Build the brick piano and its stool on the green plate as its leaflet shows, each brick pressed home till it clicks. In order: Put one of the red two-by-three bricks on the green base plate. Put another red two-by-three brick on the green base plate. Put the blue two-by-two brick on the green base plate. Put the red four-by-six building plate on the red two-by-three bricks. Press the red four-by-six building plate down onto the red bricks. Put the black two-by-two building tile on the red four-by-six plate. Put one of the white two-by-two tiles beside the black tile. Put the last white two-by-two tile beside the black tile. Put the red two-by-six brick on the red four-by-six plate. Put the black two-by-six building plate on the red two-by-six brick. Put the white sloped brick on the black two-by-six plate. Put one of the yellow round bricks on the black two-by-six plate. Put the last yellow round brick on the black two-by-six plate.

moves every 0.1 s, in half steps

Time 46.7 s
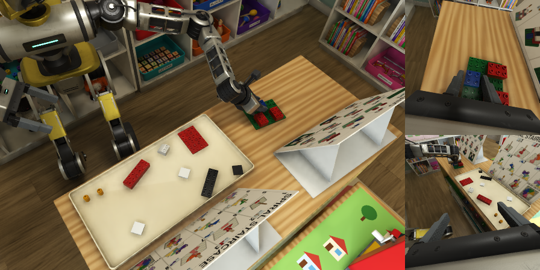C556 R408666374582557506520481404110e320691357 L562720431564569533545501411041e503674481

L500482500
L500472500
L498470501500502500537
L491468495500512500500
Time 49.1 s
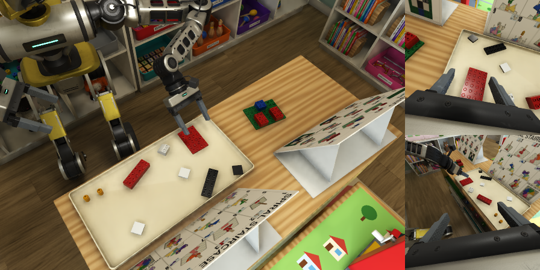C556 R408667374582557506520481404110e320691357 L504707395547571447425500433078e502667492

L469522485501524502500
L483526492500514500500
L496528495
L502520499
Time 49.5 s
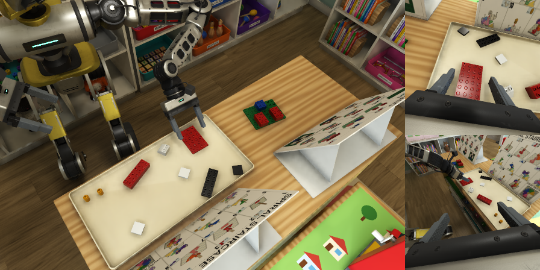C556 R408667374582557506520481404110e320691357 L499713393540571442418500443078e502669492

L500510500
hold
L500502500
hold
hold
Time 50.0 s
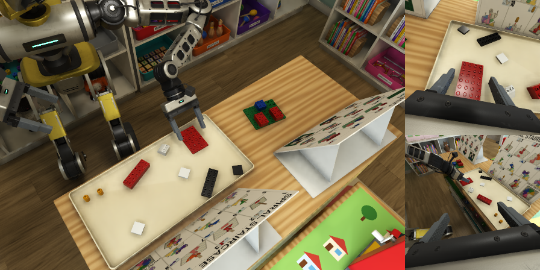C556 R408667374582557506520481404110e320691357 L499714393541571442418500443078e502669492

L505514496501498502500
L508530490
L507532490
L501526497
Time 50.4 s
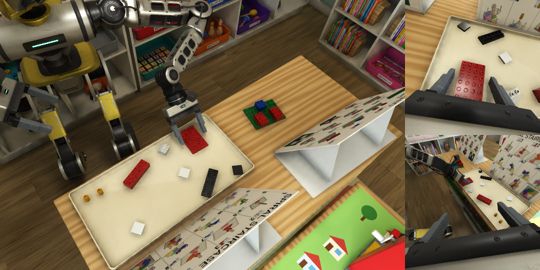C556 R408667374582557506520481404110e320691357 L501719391540572443419500442078e502671491

L501514502
L500504500
L500500500
L500500500500500500490
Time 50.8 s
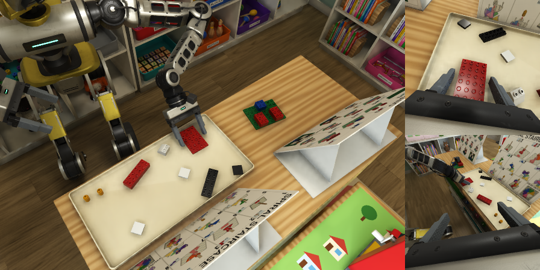C556 R408667374582557506520481404110e320691357 L501721392540571443419500442078e502672491

hold
hold
hold
L500500500500500500460
